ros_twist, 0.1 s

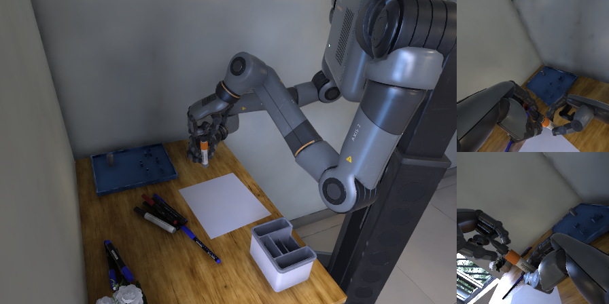R 437 6 91, -27 96 -10, 96 27 -5, 12, tips 17 31 123, 25 59 125, 6 60 124, -14 43 56. L 434 24 175, -1 -10 -100, -98 -22 3, 10, tips 17 -28 123, 25 -65 125, 6 -44 75, -13 -40 67. Base. Camera 306 766 625, 6 -83 -56, -99 -11 5

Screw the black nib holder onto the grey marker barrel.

right_twist: {linear: {x: 0.000, y: 0.000, z: 0.000}, angular: {x: 0.00, y: 0.00, z: 0.00}}
right_gripper: {position: 0.000}
right_thumb: {thumb_x: 0.000, thumb_y: 0.000, thumb_z: 0.000}
right_index: {index_x: 0.000, index_y: 0.000, index_z: 0.000}
right_middle: {middle_x: 0.000, middle_y: 0.000, middle_z: 0.000}
right_ring: {ring_x: 0.000, ring_y: 0.000, ring_z: 0.000}
left_twist: {linear: {x: 0.000, y: 0.000, z: 0.000}, angular: {x: 0.00, y: 0.00, z: 0.00}}
left_gripper: {position: 0.005}
left_thumb: {thumb_x: 0.000, thumb_y: 0.000, thumb_z: 0.000}
left_index: {index_x: 0.000, index_y: 0.000, index_z: 0.000}
left_middle: {middle_x: 0.000, middle_y: 0.000, middle_z: 0.000}
left_ring: {ring_x: 0.000, ring_y: 0.000, ring_z: 0.000}
cmd_vel: {linear: {x: 0.000, y: 0.000}, angular: {z: 0.00}}
